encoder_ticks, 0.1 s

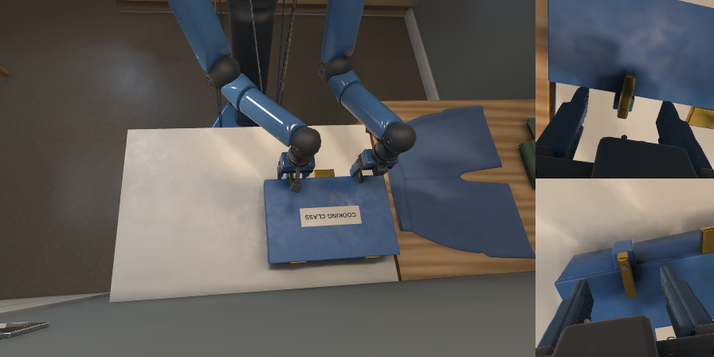R joints -40 25 80 -1 -103 -139, 472 107 124, 3 0 -100, 2 100 0, 70. L joints 20 9 103 1 -109 -19, 471 351 125, 5 0 -100, 1 -100 0, 70. Torso joints 733. Base. Camera 751 -47 947, -31 9 -95, 6 100 7
1593,2330,2956,2035,873,464,70,2272,2152,3217,2059,808,1837,70,733,0,0,2048

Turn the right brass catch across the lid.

1584,2311,3025,2009,852,484,70,2280,2132,3281,2075,804,1841,70,733,0,0,2048
